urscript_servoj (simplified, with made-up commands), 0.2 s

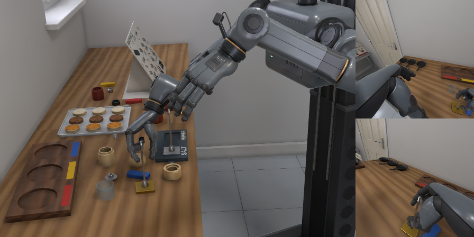R joints 54 13 -53 76 25 -60 78, 677 123 963, 2 45 -89, 100 -6 0, 15, tips 17 25 123, 25 68 125, 6 44 75, -13 40 67. L joints 30 77 -4 113 73 -78 68, 599 338 1205, 15 -43 -89, -91 -41 5, 96, tips 17 13 122, 29 -106 123, 6 -107 125, -18 -107 121. Torso joints 693. Base. Camera 973 1288 1610, -30 -86 -41, -93 35 -6
right: servoj([0.9400, 0.2324, -0.9215, 1.3247, 0.4371, -1.0419, 1.3647])
right: rq_move(216)
right: set_thumb([0.017, 0.025, 0.123])
right: set_index([0.025, 0.068, 0.125])
right: set_middle([0.006, 0.044, 0.075])
right: set_ring([-0.013, 0.040, 0.067])
left: servoj([0.5187, 1.3518, -0.0633, 1.9754, 1.2729, -1.3671, 1.1792])
left: rq_move(0)
left: set_thumb([0.017, 0.013, 0.122])
left: set_index([0.029, -0.106, 0.123])
left: set_middle([0.006, -0.107, 0.125])
left: set_ring([-0.018, -0.107, 0.121])
set_torso([0.693])
set_base([0.000, 0.000, 0.0000])

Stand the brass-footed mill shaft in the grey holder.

right: servoj([0.9384, 0.2352, -0.9199, 1.3235, 0.4395, -1.0382, 1.3605])
set_base([0.000, 0.000, 0.0001])
